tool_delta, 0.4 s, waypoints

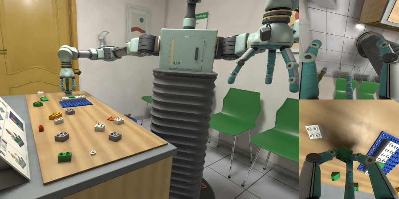R -506 242 1094, 0 100 0, 46 0 -89, 20, tips 0 -37 147, 7 6 145, -6 5 145. L 319 49 486, 0 100 0, -98 0 22, 142, tips 0 82 147, 71 -41 147, -71 -41 147. Base. Camera 298, 1 23 97, 100 -6 0

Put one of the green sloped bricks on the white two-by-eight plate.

R495517490500500418485t500513496i498491497m502490496 L500500500500500500500 B500500501
